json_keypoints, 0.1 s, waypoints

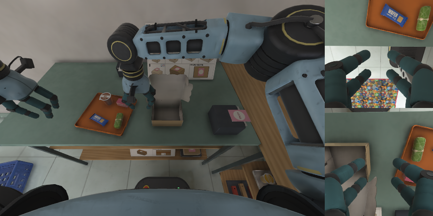R 404 81 157, 0 0 -100, 0 100 0, 43, tips 18 -29 131, 19 30 131, -19 29 132, -19 -29 131. L 332 366 212, 0 0 -100, 0 -100 0, 26, tips 19 21 131, 19 -21 131, -19 -21 131, -19 21 131. Base. Head 0 54. Camera 125 -2 511, 58 0 -81, 0 -100 0
{"right": {"points": [403.5, 81.4, 277.3, 403.7, 50.0, 157.4, 403.8, 112.7, 157.3], "thumb": [18.3, -29.2, 131.4], "index": [18.6, 29.6, 130.9], "middle": [-18.6, 29.3, 131.6], "ring": [-18.6, -29.2, 131.1]}, "left": {"points": [332.0, 366.6, 332.0, 331.7, 343.6, 212.0, 331.5, 389.4, 212.0], "thumb": [18.6, 20.8, 130.9], "index": [18.6, -21.1, 131.2], "middle": [-18.6, -21.2, 131.0], "ring": [-18.6, 21.0, 131.1]}, "base": [0.0, 0.0, 0.000], "head": [0.000, 0.949]}

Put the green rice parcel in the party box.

{"right": {"points": [404.4, 82.3, 277.3, 403.5, 52.0, 157.1, 404.0, 114.7, 157.6], "index": [18.6, 30.0, 130.9], "middle": [-18.6, 29.4, 131.5], "ring": [-18.6, -29.3, 131.1]}, "left": {"points": [331.9, 369.4, 330.0, 331.7, 345.6, 210.1, 331.4, 391.4, 209.8], "thumb": [18.6, 21.0, 130.9], "index": [18.6, -21.4, 131.1], "ring": [-18.6, 21.2, 131.2]}, "base": [10.3, 71.1, 0.000], "head": [0.002, 0.948]}
